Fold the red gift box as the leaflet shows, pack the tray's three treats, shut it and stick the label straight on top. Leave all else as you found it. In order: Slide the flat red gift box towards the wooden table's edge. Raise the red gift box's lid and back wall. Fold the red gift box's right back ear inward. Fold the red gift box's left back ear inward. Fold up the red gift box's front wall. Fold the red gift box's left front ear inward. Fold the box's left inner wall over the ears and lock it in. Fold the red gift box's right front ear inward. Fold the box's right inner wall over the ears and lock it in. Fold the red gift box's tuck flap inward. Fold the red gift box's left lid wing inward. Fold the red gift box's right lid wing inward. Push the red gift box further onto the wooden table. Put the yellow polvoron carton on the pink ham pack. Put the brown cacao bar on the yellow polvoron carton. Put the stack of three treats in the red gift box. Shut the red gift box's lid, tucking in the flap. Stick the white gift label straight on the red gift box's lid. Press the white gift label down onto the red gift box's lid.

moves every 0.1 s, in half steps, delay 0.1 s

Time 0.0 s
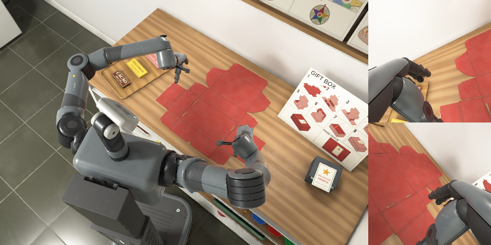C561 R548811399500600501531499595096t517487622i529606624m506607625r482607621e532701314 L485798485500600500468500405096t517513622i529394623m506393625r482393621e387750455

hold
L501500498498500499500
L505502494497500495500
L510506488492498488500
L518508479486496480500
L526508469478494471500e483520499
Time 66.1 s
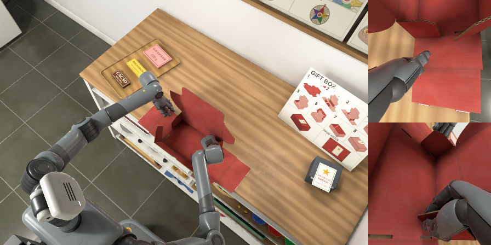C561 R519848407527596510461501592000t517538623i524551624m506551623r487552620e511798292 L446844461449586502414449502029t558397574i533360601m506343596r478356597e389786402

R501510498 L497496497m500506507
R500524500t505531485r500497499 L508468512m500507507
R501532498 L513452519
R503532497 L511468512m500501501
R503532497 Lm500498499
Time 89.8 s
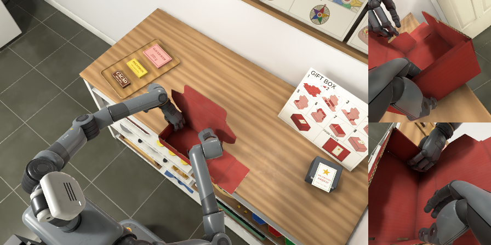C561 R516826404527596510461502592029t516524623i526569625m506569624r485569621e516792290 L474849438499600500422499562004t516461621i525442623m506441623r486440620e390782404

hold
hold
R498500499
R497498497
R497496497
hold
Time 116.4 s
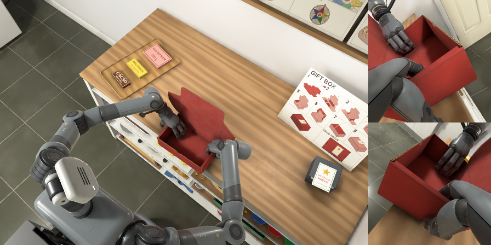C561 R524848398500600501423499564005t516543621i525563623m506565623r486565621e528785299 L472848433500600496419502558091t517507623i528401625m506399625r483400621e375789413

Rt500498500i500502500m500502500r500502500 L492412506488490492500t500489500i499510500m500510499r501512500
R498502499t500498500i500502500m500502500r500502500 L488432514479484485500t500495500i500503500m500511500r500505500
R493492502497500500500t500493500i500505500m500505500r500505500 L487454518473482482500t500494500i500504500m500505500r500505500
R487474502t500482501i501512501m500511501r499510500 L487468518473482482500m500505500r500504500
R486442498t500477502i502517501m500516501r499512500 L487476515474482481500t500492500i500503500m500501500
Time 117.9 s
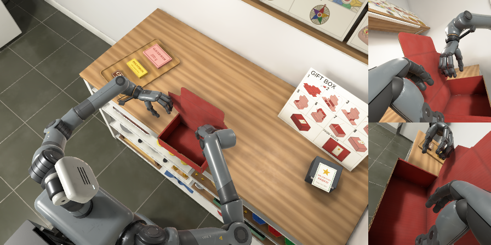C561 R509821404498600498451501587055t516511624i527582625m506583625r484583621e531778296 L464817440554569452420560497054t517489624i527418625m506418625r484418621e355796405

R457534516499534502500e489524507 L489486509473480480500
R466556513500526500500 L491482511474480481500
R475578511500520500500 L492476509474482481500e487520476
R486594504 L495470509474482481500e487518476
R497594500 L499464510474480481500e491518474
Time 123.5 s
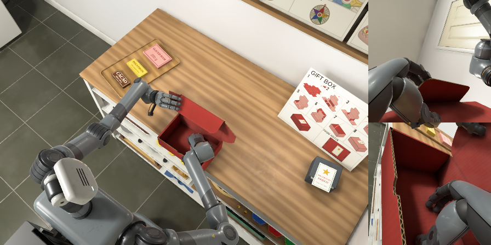C561 R498849409497600501478498598056t517511623i527582625m506583625r484583621e523793298 L483805440594499467517588545057t512489624i527415625m506417625r484418621e398797403

Rt502501501 L508462509493500505500t505483498i500507499m500505499e481520492
L498430514490500505500t504475496i499512499m500507499e466530484
Rm500506502 L459450523492500504500t501506500i500503500m500499500r500497500e455526491
L428486536490498505500e447520497
Rt501501500 L428506541481496513500r500498500
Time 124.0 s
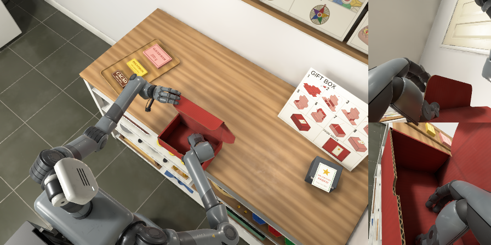C561 R499849409497600501478499598055t517511624i527582625m506583625r484583621e523793298 L480795442594500467514590541035t517473622i526421624m506422624r484420621e392802401

Rm500505501 L445508537473494519500i500498500m500498500
L467508527472494521500i500499500
Rt501502500 L481508523471494522500
Rm500505502 L488508521471494522500
L490508521471494522500
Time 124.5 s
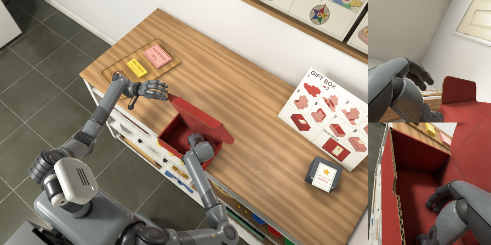C561 R499849409497600501478499598055t517511624i527582625m506583625r484583621e523793298 L466796450595510470496598520055t516489623i527418625m506418624r484418621e379808397

Rm500504502 L493508518471494522500
R501528496496500502500 L494508519471494522500e461504493
L496508517472494521500e460500495
Rt501503501 L496508517472494521500
L499510520471494522500
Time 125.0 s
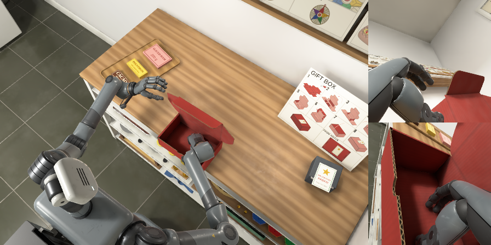C561 R498849409497600501478499598056t517510624i527582625m506583625r484583621e523793298 L464798454593522471475597492055t516489623i527418625m506418624r484418621e369810395

L500510521471492522500
L500510521472492524500
Rt500503499 L500512521472494524500
Rt500501500i500499500m500501501 L503512524472494521500
Rt500505500i500497500m500499500 L506514526472494521500
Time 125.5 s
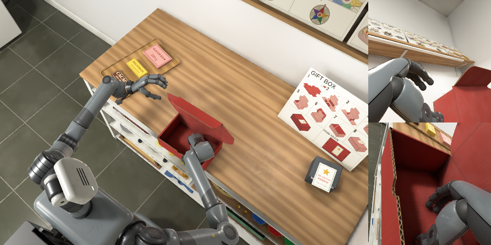C561 R498849409497600500478499598055t517511624i527582625m506583625r484583621e523793298 L463800459589533469457583465055t516489623i527418625m506418624r484418621e360807396

Rt500509500i500495500m500497500 L508514525471494522500e474470525
Rt500508500 L509514526472494524500
Rt500507500i500499500m500498500 L510516529472494524500
Rt500505500i500501500 L513518532472492524500
Rt500504500i500502500m500499500 L517522533472492524500
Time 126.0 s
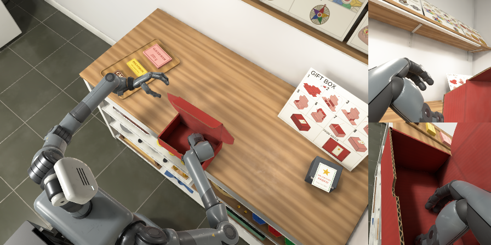C561 R498849409497600500478499598053t517510624i526578625m506582624r484583621e523793298 L464804465583542463444560443055t516489623i527418625m506418624r484418621e355799402

Rt500503500i500502500 L518522534471494522500
Ri500502500 L520522535471494522500
Rt500502500i500503500 L523522535473494522500
L522524537473494522500
L520526538472492524500
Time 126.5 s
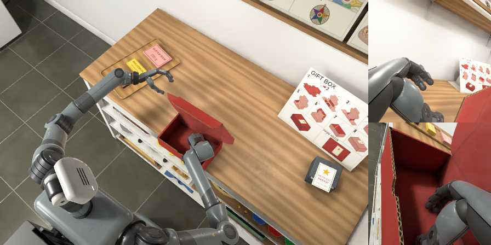C561 R498849409497600500478500598054t517510624i526579625m506583624r484583621e523793298 L468809473575548455438529427055t516489623i527418625m506418624r484418621e359790411

Rt500502500 L522526537472492524500
Rm500500501 L520522532475494521500
L512514520486496514500
L506506508
Rt500502500
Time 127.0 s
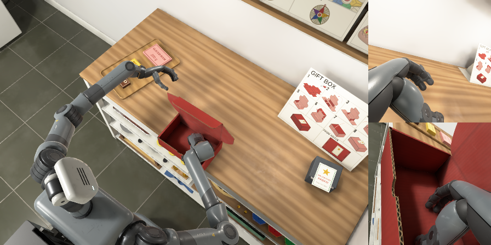C561 R498849409497600500478500598055t517510624i527580625m506582624r484583621e523793298 L472815480569550447439500420055t516489623i527418625m506418624r484418621e370782417

L500502503500500500500
hold
L503504503
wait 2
L503504503
hold
L503506503
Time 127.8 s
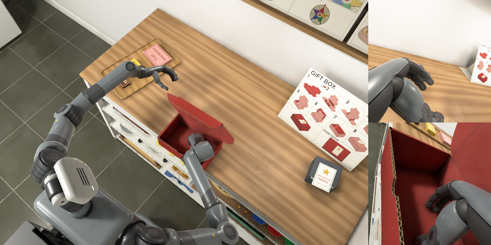C561 R498849409497600500478499598055t517510623i527581625m506582624r484583621e523793298 L472815481569550448440500420055t516489623i527418625m506418624r484418621e370782417

Le500494503
hold
hold
R501530493 L514504493
R501532493 L528506479
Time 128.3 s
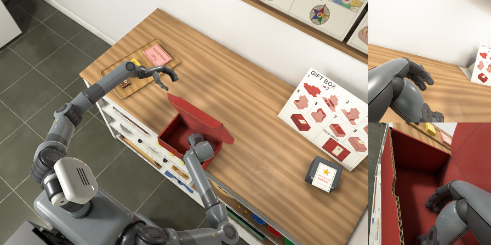C561 R498849409497600500478499598055t517510623i527581625m506582624r484583621e523793298 L473815480569550448440500420055t516489623i527418625m506418624r484418621e370782417

R501534493 L537508471500502500500
L539510470
L539508470
L539508470
L520506470
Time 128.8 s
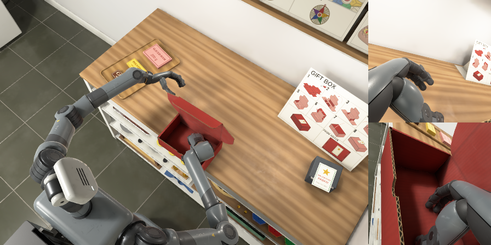C561 R498849409497600500478499598055t517510623i527580625m506582624r484583621e523793298 L482816471569550447439500421055t516489623i527418625m506418624r484418621e370783416

L492504472
L475504471e447496494
L473504467e446492496
L478506463
L484508460
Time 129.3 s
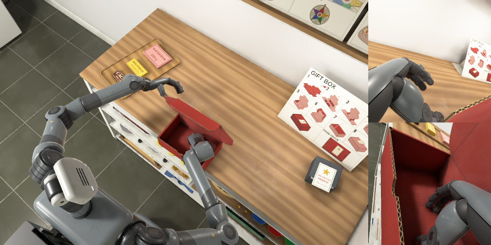C561 R498849409497600500478499598055t517509623i527580625m506582624r484583621e523793298 L478817462569550448439500421054t516488623i527418625m506418624r484418621e360783415

L494508458t501501500
L503506456
L519502459t502504500
R502534491 L537496463t502505501
L535496477
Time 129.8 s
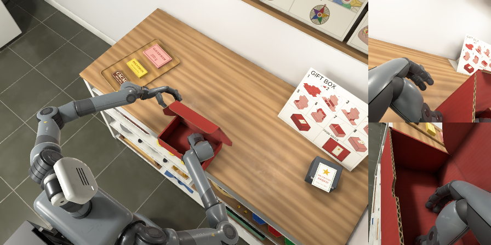C561 R498849409498600500478499598055t517509623i527580624m506582624r484583621e523793298 L478817451569550447439500421052t515486623i527418625m506418624r484418621e352782413

L521500491t503505501
hold
Lt503502500
L506502502
Lt501502500i500502500m500501500r500502500
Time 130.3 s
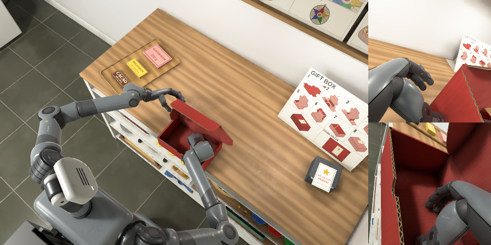C561 R498849409497600500478499598055t517509623i527580625m506582624r484583621e523793298 L481816448568550447439500421056t517490624i527418625m506418624r484418621e354781414

L513506490t500495500i499507500m500507500r501507500
L522508474t500489500i499512500m500512500r501512500
L532508472t500489500i499512500m500512500r501512500e510498503
L535506480t500489500i499512500m500512500r501512500
L534504487t500497500i499512500m500512500r501512500
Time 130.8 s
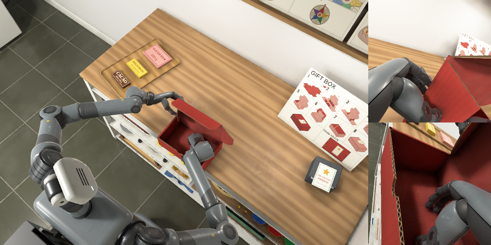C561 R498849409497600500478499598055t517510623i527580625m506582624r484583621e523793298 L485817443568550447439500421034t516481624i526430625m506430624r485431621e355781414

L529504490i500502500m500499500r500504500
L525504495t502496499i500500499m500497500r500501500
L523504498t502490498i500502498m500499499r500502499
L517504501t502488498i500506499m500505499r500502499
L513502503
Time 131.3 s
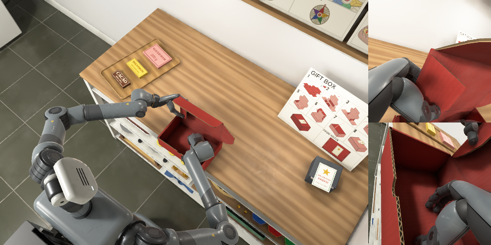C561 R498849409497600500478499598055t517510623i527580625m506582624r484583621e523793298 L490817440568550447439500421022t516474623i525437624m506434624r486438621e359783415

L510502503t501493499i500505499
L509502505t501493499i500506499m500503500
Lt501492498i499507498m500503499
Lt501492498m500504499
Lt501491498i499507498m500504499
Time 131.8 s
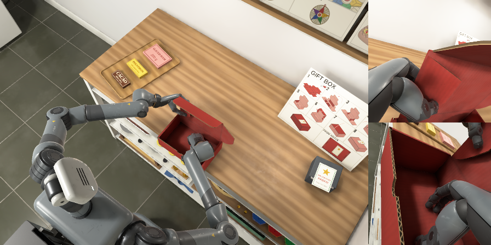C561 R498849409497600500478499598055t517510623i527580625m506582624r484583621e523793298 L492817440569550447439500421009t517467622i524443623m506440623r486438620e360784415

Lt501492498
Lt501492498i499507498m500502500r500501500
Lt501489497i499508498m500503500
R503502503500500500500 Lt501488496i499509497m500503499
Lt502486496i499510497m500505499r500501500
Lt502484495i499511496
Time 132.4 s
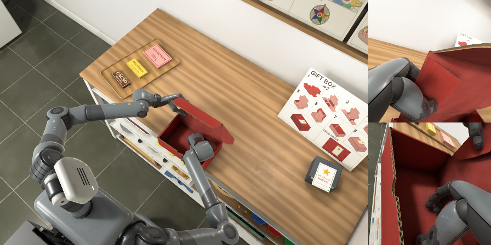C561 R499849409498600500478500598054t517511623i527581625m506583624r484583621e523793298 L492817441569550447439500421005t516466622i524445624m506444623r486439620e360784415

Lr500501500
Lt502483494i499512495m500505498r500501500
R500500500
hold
L500504500
hold
Lt501485495i499511496r500501500
Rt500499500i500501500 Lt500493498i500505498m500502499
Ri500502500m500501500r500501500 L497504500t500501500i500499500m500499500r500499500
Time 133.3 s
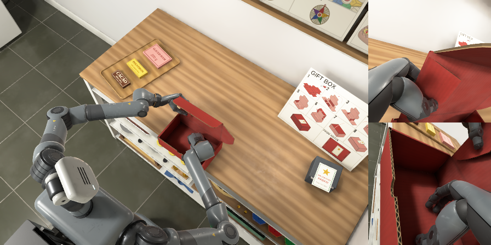C561 R499849410497600500478499598054t517512623i527581625m506582625r484583621e523793298 L492817441569550447439500421004t516465622i524445624m506444624r486441620e360784415

Rt500498500i500502500m500502500 Lr500498500
Rt500498500i500502500 L497504500t500501500i500498500m500498500r500497500
Rr500501500 L489504504t500502500i500498500m500498500r500497500
Rm500501500 L482502509t500503500i500497500m500496500r500496500
R500494497499500502500 L478498510t500510500i501488500m500490500r499490500
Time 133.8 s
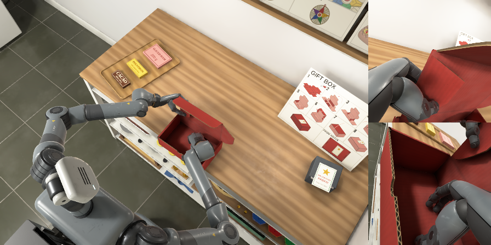C561 R499849410497600500478499598058t517510623i527584625m506584625r484584621e523793298 L490818441568550447439500421012t517470623i525441625m506441624r486438620e359783415

R499484492497500503500 L477498509t500517500i502482499m500482499r499486501
R501452490 L467500514t501523499i502477498m500484500r499487501
R502416494 L453500521t501522499i501485500m500486501r499488500
R519406484498506506500 L436500527506500508500t500510500i501494501m500493501
R537418466493514515500 L420504532514502517500t500497501i500501501
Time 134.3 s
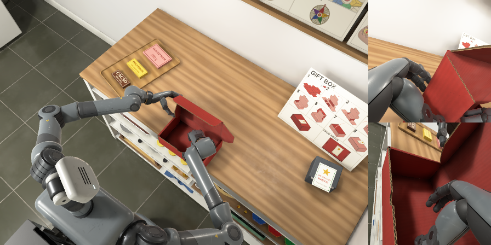C561 R499836408495600499479500598058t517510623i527584625m506584625r484584621e526789297 L480818446568551447439500421062t517496623i527416624m506419625r484420621e353780414

R555440450490520521500 L427504522518508523500t500492501r500499500
R566462441489524525500 L446506502518514525500
R571478437488526527500 L463506487518520525500
R570484439490524528500 L473506480516522524500t500498500
R568488445492524528500 L481506473515524523500
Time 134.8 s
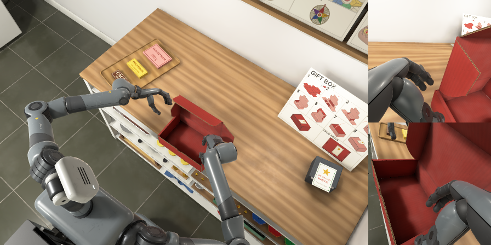C561 R515823393474596494499506600058t517510624i527584625m506584625r484584621e531780283 L464820448549572451430499428056t517490624i527418625m506418625r484417621e344771414

R564490452496526526500 L483506470512524523500e504476508
R562490464501526527500 L483506467513526522500
R560490475504526527500 L484506466513526522500
R557492485506524526500 L488506461514526520500
R555494494511524525500e496500483 L490508460516526519500
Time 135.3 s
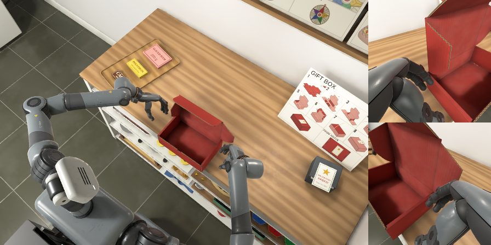C561 R531820383449586503521509597058t517510624i527584625m506584625r484584621e531776270 L458822439521586453417491446055t517489624i527418625m506418625r484418621e344766415

R551494501513526524500 L495506454518526515500
R547494506515526523500 L499506449520526514500
R545496509516524521500 L505508441521526510500
R545496512518524523500 L515508436522528505500
R545496517518524523500 L529506438523528501500
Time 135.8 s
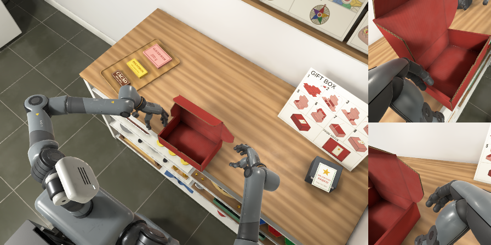C561 R544818385435571528541503591058t517510624i527584625m506584625r484584621e530779267 L457824426500595468407488466055t517489624i527418625m506418625r484418621e346764416

R546498523516526521500 L546506445523526498500
R547496540516524521500 L566508459522526495500
R551494561514520520500 L580512476522526492500
R547494581508514512500 L584528490521522491500
R539496593505508504500 L580548495516518493500e574536502
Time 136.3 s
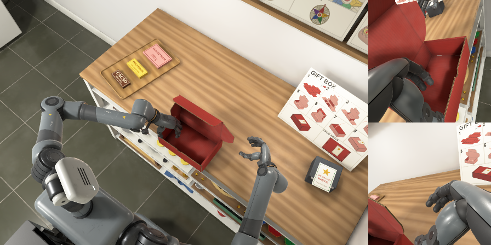C561 R557816397430551550559501581058t517510623i527584625m506584625r484584621e528787275 L473827415498599490401497489055t517489624i527418625m506418625r484418621e358771419

R522496571 L569566498511512496500e569536496
R505498531 L556580505
L533572504
L510556501
L500548503
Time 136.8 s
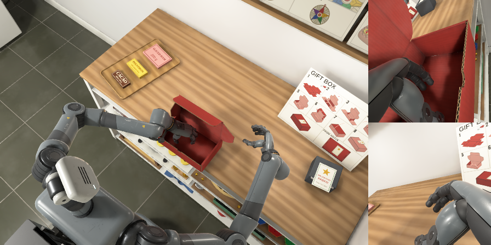C561 R561815409431550553561500579058t517510623i527584625m506584625r484584621e528787291 L488845415499600496400499496055t517489624i527418625m506418625r484418621e375782417

L497548503
L499534502
hold
hold
Lm500498501
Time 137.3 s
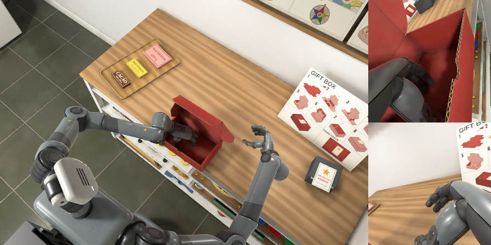C561 R561814408431550553561500579058t517510623i527584625m506584625r484584621e528787291 L489850416500600497400500496055t517489623i527418625m506419624r484418621e377785416

Lt499499500m500497501
hold
Lt499498500m500496501
R505502504
hold
Lm500496502
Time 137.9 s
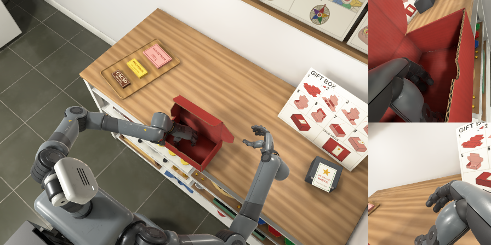C561 R561814409431550553561500579058t517510623i527584625m506584625r484584621e528787291 L489850416500600497400500496055t517489623i527418625m506419624r484418621e377785416

Lm500495502
hold
R496504507 L494526500
R476506522 L494530500t499498501
R457508532 L494532500m500494502
R451508537 Lt499497501
R454510529e501502496
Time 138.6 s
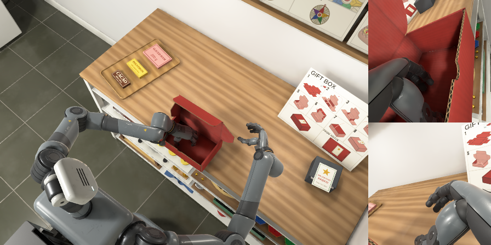C561 R554815413431550553561500579058t517510624i527584625m506584625r484584621e527788291 L489850416500600497400500496054t517489624i527418625m506419624r484418621e377785416

R461508503 Lm500493502
R467506480
R466508472 Lt499497500
R464508475499500502500 Lm500492502
R459508486
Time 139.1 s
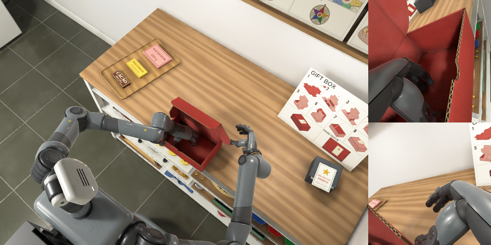C561 R542816409432550553561500579056t516511623i527584625m506584625r484584621e527788281 L489850416500600497400500495054t517489624i527418625m506419624r484418621e377785416

R455504501 Lt499497499
R456500518t501496500 Lm500491502
R464496527
R479498522t502495500 Lm500491503
Lm500490503
